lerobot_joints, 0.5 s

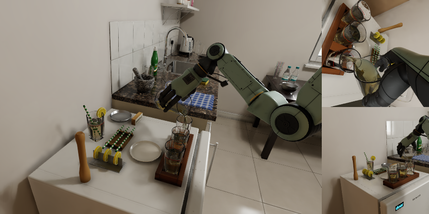R joints 43 10 105 32 -91 -106, 529 -283 178, 36 -41 -84, 54 82 -18, 91, tips 21 5 149, 28 117 151, 6 112 150, -16 111 146. Torso joints 825. Camera 407 459 527, 22 -87 -45, -95 -29 9
{"j1.pos": 43.2, "j2.pos": 9.7, "j3.pos": 104.8, "j4.pos": 32.5, "j5.pos": -91.1, "j6.pos": -105.6, "grip.pos": 79, "thumb_x.pos": 20.7, "thumb_y.pos": 4.9, "thumb_z.pos": 149.0, "index_x.pos": 27.9, "index_y.pos": 117.0, "index_z.pos": 151.2, "middle_x.pos": 5.6, "middle_y.pos": 112.2, "middle_z.pos": 150.2, "ring_x.pos": -16.3, "ring_y.pos": 111.1, "ring_z.pos": 145.6, "t1.pos": 825.1}

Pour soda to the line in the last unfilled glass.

{"j1.pos": 43.3, "j2.pos": 8.6, "j3.pos": 106.6, "j4.pos": 32.5, "j5.pos": -90.0, "j6.pos": -106.4, "grip.pos": 66, "thumb_x.pos": 21.5, "thumb_y.pos": 42.0, "thumb_z.pos": 144.9, "index_x.pos": 28.6, "index_y.pos": 106.9, "index_z.pos": 153.2, "middle_x.pos": 3.9, "middle_y.pos": 99.0, "middle_z.pos": 149.6, "ring_x.pos": -16.3, "ring_y.pos": 111.2, "ring_z.pos": 145.6, "t1.pos": 825.2}
